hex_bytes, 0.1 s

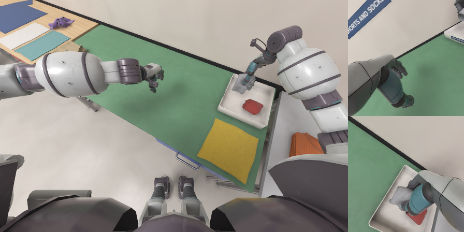R 427 540 509, -24 88 -40, 43 47 77, 15, tips 21 42 153, 30 76 154, 6 79 154. L -96 522 476, 5 99 13, -34 14 -93, 70, tips 21 -12 153, 30 -103 154, 6 -103 154. Base. Head 0 63. Camera 1515, 0 89 45, 100 0 0

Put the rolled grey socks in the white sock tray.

7E08667FB8497FC801FEF80080080080080080080080080080080080080080080068A800800800800800800800800800800800800800800
